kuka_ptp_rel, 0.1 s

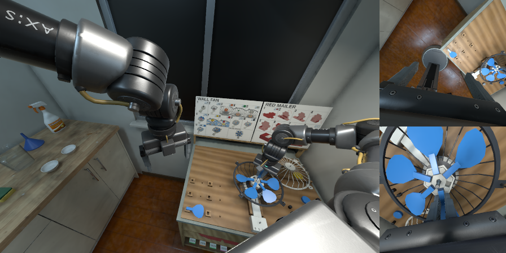R joints 83 80 -114 109 -62 -11 0, 336 -535 990, -2 -2 -100, 89 46 -2, 11. L joints 139 -10 -113 106 -44 37 -148, 383 -61 1302, 0 0 -100, 0 -100 0, 110. Torso joints 930. Base. Head -22 39. Camera 131 -32 1637, 72 -29 -63, -37 -93 0

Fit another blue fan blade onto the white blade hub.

R: PTP_REL {A1 -0.23, A2 -0.25, A3 -0.04, A4 -0.26, A5 0.25, A6 -0.01, A7 -0.02}
R: GRIP(0.0)
L: PTP_REL {A1 -0.04, A2 0.03, A3 -0.06, A4 -0.04, A5 0.01, A6 0.00, A7 -0.08}
